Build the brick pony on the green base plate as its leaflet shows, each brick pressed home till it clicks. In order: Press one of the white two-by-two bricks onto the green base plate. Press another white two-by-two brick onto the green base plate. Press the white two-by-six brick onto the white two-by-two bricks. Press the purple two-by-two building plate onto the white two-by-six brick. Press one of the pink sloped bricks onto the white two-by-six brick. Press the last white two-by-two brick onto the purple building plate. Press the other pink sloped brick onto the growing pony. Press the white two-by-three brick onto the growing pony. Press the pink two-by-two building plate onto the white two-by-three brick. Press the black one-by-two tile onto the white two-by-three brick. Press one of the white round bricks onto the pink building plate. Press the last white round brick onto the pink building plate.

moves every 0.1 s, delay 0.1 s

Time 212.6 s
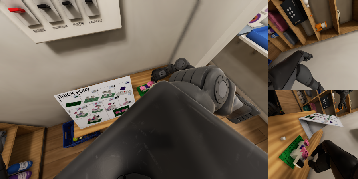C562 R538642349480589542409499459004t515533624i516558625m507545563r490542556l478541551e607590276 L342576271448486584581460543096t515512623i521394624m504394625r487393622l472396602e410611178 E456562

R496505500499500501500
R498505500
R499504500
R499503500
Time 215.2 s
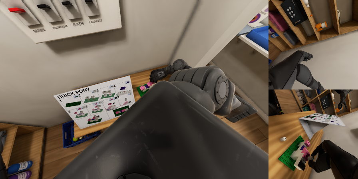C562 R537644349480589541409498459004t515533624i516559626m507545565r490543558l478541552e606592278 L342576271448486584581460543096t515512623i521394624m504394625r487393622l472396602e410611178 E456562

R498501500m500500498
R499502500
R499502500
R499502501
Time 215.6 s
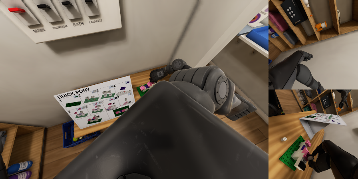C562 R537645349482590539409500459004t515533624i516558626m507545563r490542556l478541551e606591279 L342576271448486584581460543096t515512623i521394624m504394625r487393622l472396602e410611178 E456562

R499502501
R500503500t501510497i501491496r500501499
R500504500t501512497i502489496
R500505501t502514496i502487495
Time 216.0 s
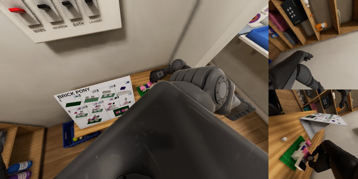C562 R537646349482590539409500459004t515533624i516558626m507545563r490543556l478541551e606591280 L342576271448486584581460543096t515512623i521394624m504394625r487393622l472396602e410611178 E456562

R500505501t503516495i503486495
Rt504518494i503484494
R501504500t503519493i503483493
hold
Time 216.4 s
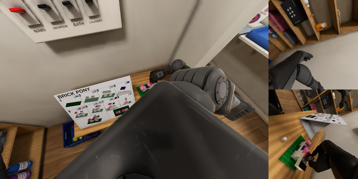C562 R537646350482590539409500459003t515533624i516557625m507545563r490543556l478541551e606592280 L342576271448486584581460543096t515512623i521394624m504394625r487393622l472396602e410611179 E456562

hold
Rt502514495i502487495
R500503500t501505499i501496499
R500502500t500499500i500501500
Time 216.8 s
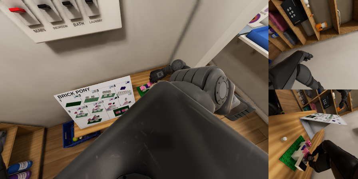C562 R537646350482590539409499459003t515533624i516557625m507545563r490543556l478541551e606592280 L342576271448486584581460543096t515512623i521394624m504394625r487393622l472396602e410611179 E456562

R500501500t500499500i500502500
R499500500t500499500
Rt500499500i499503500
Rt500495500i499508500m500500502r500499501l500499501
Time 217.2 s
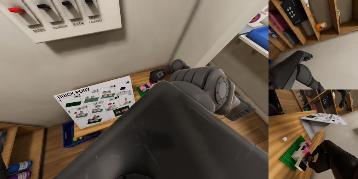C562 R537646349482590539409500459006t514530624i516559625m507545563r490543556l478541551e606592279 L342576271448486584581460543096t515512623i521394624m504394625r487393622l472396602e410611178 E456562

R499498501t501493500i499510501m500497504r500499502l501499504
R499492501t501495500i499511501m499499507r500498506l500499503
R499485501t501499500i500505500m499500504r500499504l501499506
R500484500t500501500i500501500m500500503r500499507l500500503
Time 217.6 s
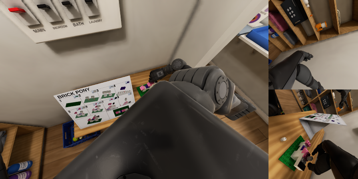C562 R537644349482590539409500459017t515525624i515569626m506543568r490541559l478540554e606591280 L342576271448486584581460543096t515512623i521394624m504394625r487393622l472396602e410611178 E456562

R501487499i500498500m500500502r500499505l500500503
R501493499i500498500m500500502r500499504l500500502
R500497500m500500502
Rm500500502l501499502
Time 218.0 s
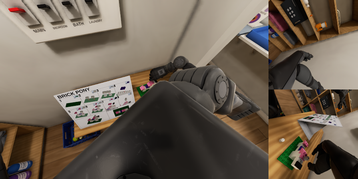C562 R537640349482590539409500459016t515526624i515569625m506543570r490540565l478540558e607589279 L342576271448486584581460543096t515512623i521394624m504394625r487393622l472396602e410611178 E456562

Rt500503500i500497500m500501504r500500501
Rt500505500i500495500
hold
Rt500504500i500495500
Rt500504500i500495500
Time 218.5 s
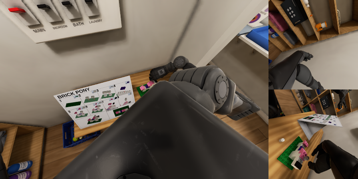C562 R537640349482590539409500459010t515530624i515565625m506544574r490540566l479539560e607589279 L342576271448486584581460543096t515512623i521394624m504394625r487393622l472396602e410611178 E456562

Rt500504500i501495500
Rt500504500i501495500
Rt500504500i501496500
Rt500504499i500495499m500500499r500500499l500500499
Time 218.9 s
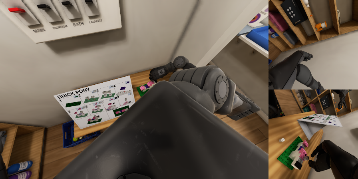C562 R537640349482590539409500459003t515534624i516559626m506544574r490540566l479539560e607589279 L342576271448486584581460543096t515512623i521394624m504394625r487393622l472396602e410611178 E456562

Rt500501500i500499500m500499500r499500500l500500499
Rt500503499i500496499
R499500500t500508497i501492497m500500497r500501498l500500498
R499501500t500501500i500499500m500501500r501500500l500500501
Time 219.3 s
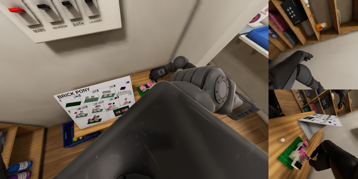C562 R537640349482590539409500459000t515537624i516556625m506543574r490540566l479539559e607589279 L342576271448486584581460543096t515512623i521394624m504394625r487393622l472396602e410611178 E456562

Rt500498501i500504501m500500501
R499500501m500500502r500500501
R499500501i500502501
R499501501
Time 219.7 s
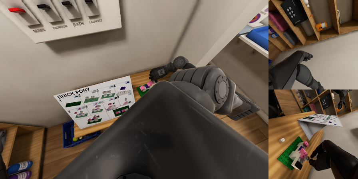C562 R537640349482590539409500459000t515538624i517556625m506543574r491540566l478539560e607590279 L342576271448486584581460543096t515512623i521394624m504394625r487393622l472396602e410611178 E456562

R499502500
R499503500
R499503500
R499503500
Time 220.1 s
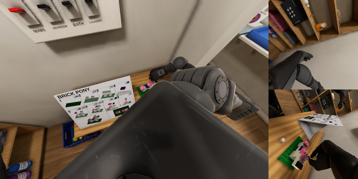C562 R537641349482590539409500459000t515537624i516556626m506544574r490540566l478539560e607590279 L342576271448486584581460543096t515512623i521394624m504394625r487393622l472396602e410611178 E456562

R500503500
R500503500
hold
hold
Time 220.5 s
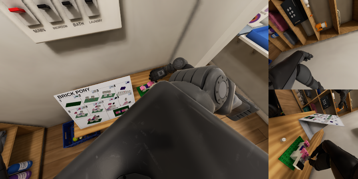C562 R537642349482590539409500459000t515537624i516556626m506544574r490540566l478539560e607590279 L342576271448486584581460543096t515512623i521394624m504394625r487393622l472396602e410611178 E456562

R500503501
R500505501t500501500i500500499
R500505501
R500504500i500499499
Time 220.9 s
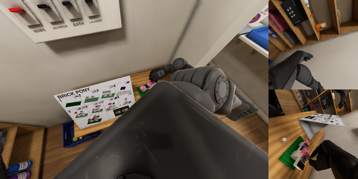C562 R538643349482590539409500459000t514536624i516557626m506544574r490540566l478539560e606591279 L342576271448486584581460543096t515512623i521394624m504394625r487393622l472396602e410611178 E456562

R499502501
hold
hold
R499499500
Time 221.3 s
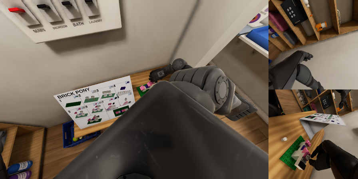C562 R538644349482590539409500459000t515538624i516556625m506544575r490540566l478539560e606591279 L342576271448486584581460543096t515512623i521394624m504394625r487393622l472396602e410611178 E456562

hold
Rt501500500
Rt501496500i500503500
R500500499503497501500t501491500i499508500
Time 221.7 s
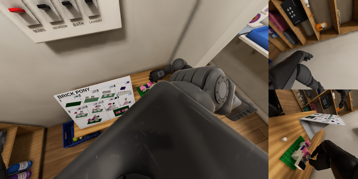C562 R538644349482590539409500459000t515538624i516556625m506544575r490540566l478539560e606591279 L342576271448486584581460543096t515512623i521394624m504394625r487393622l472396602e410611178 E456562

R501501498506493503500t500490500
R503502497507490504500t500494500
R503503496508490504500
R504503496508490505500
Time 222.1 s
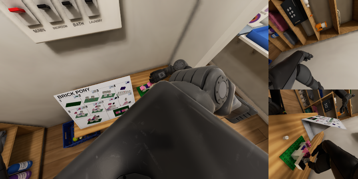C562 R538645348475587543413500451010t515528624i515564625m506544575r490540566l478539560e606592276 L342576271448486584581460543096t515512623i521394624m504394625r487393622l472396602e410611178 E456562

R504503495507490505500t500501500
R504503496507490505500
R504503497507491505500
R502501498505494504500
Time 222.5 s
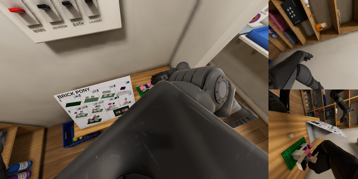C562 R540646347463579548421500439011t515528624i515564625m506544575r490540566l478539560e604593272 L342576271448486584581460543096t515512623i521394624m504394625r487393622l472396602e410611178 E456562

hold
R499500500500499500500
hold
hold
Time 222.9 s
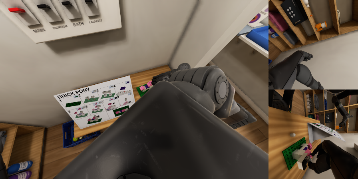C562 R540646346457576549424500434011t515529624i515564625m506544575r490540566l478539560e604594271 L342576271448486584581460543096t515512623i521394624m504394625r487393622l472396602e410611178 E456562

R501500500502500504500
R502501500504499509500
R503503499505498512500
R503504499505498512500
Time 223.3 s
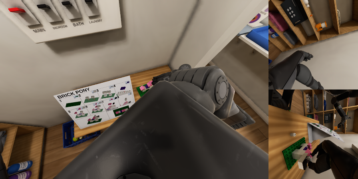C562 R541646346452572551425497434010t515529624i515564625m506544575r490540566l478539560e602596269 L342576271448486584581460543096t515512623i521394624m504394625r487393622l472396602e410611178 E456562

R503503499505499511500
R502502499505499510500i500499500
R502502499504499508500t500504499i500498499m500500499l501500499
R502502500503499506500t501509498i501493498m500500497r500500498l501500498
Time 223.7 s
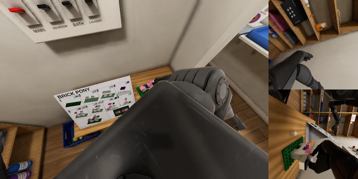C562 R542647345440559555428490432010t515529624i515564625m506544575r490540566l478539560e598601265 L342576271448486584581460543096t515512623i521394624m504394625r487393622l472396602e410611178 E456562

Rt500501500i500500501m499500500r499500500l501500500
R500500500500500501500t500502499i500500501
Rt500505499i500496499m500500498r500500498l500500499
Rt500498501i499501500m500500501r500500501l500500501
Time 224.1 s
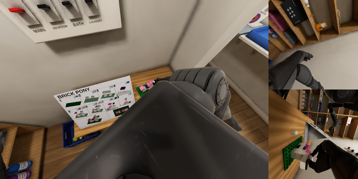C562 R542648345437554556429488431006t515532624i516562625m506544574r490540565l479539559e596602265 L342576271448486584581460543096t515512623i521394624m504394625r487393622l472396602e409611178 E456562

R499499500500500500500t500497501l500500501
Rm500500502l500500501
hold
hold
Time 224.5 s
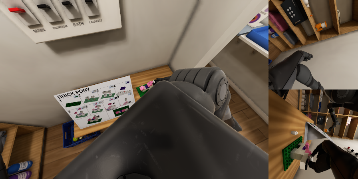C562 R542647345437553556429488431008t515531624i515563625m506544574r490540566l479539560e596602265 L342576271448486584581460543096t515512623i521394624m504394625r487393622l472396602e410611178 E456562

R500500501499500501500
R500501500498499502500t500503500i500497500
Rt500505500i500495500
Rt501505500i501495500
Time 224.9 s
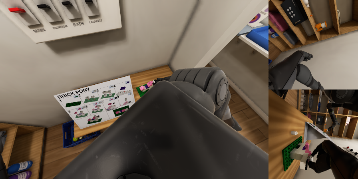C562 R543648345436553555429486431008t514531624i515563625m506544574r490540566l478539560e596603265 L342576271448486584581460543096t515512623i521394624m504394625r487393622l472396602e410611178 E456562

Rt501503500i500495500
Rt502504499i501496499r500500499
Rt502509497i501492497m500500497r500500498l500500498
R499500501t502512496i502489496r500500497l501500497
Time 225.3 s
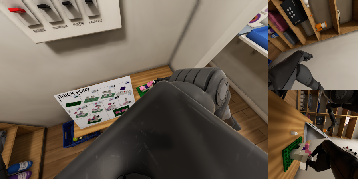C562 R543648345435553554430485430004t514533625i515560626m506544574r490540566l478539560e596603266 L342576271448486584581460543096t515512623i521394624m504394625r487393622l472396602e410611178 E456562

Rt502507498i501494498m500500497r500500497
Rt502505498i501495498m500500497r500500497l501501497
Rt502507498i501494498m500500497r500500497
Rt501505498i500495498m500500497r500500497l500500498
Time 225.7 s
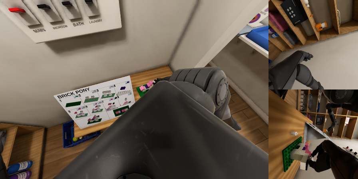C562 R543648345435553554430485430003t514533624i516559625m506544571r490540563l479539557e596603266 L342576271448486584581460543096t515512623i521394624m504394625r487393622l472396602e410611178 E456562

Rm500500497r500501498l500500498
Ri501495499m500500497r500501498l500501498
R499499501t501506499
R499497501r500501499
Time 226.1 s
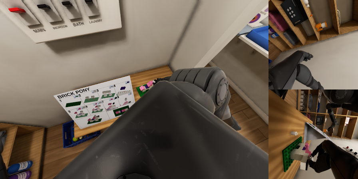C562 R542648345435553554430485430004t514533624i516559625m506544567r490541560l478540554e596603266 L342576271448486584581460543096t515512623i521394624m504394625r487393622l472396602e410611178 E456562

R499495501
R499493500
R499490500e505495499
R499489500e506494499
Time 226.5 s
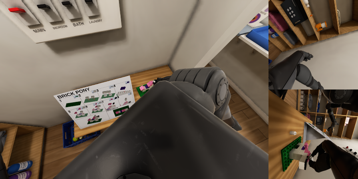C562 R542646345435553554430485430003t514534624i516559626m506544566r490541559l478541553e596602265 L342576271448486584581460543096t515512623i521394624m504394625r487393622l472396602e410611178 E456562

R499488500
R500490501
R500494501
hold
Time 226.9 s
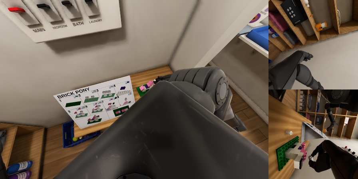C562 R542642345435553554430485431003t514534624i516559626m506544566r490541559l478541553e598600265 L342576271448486584581460543096t515512623i521394624m504394625r487393622l472396602e409610178 E456562

hold
R501495502498503498500e497502495
R504492505496508496500e495504491
R509494508491515492500e499499490
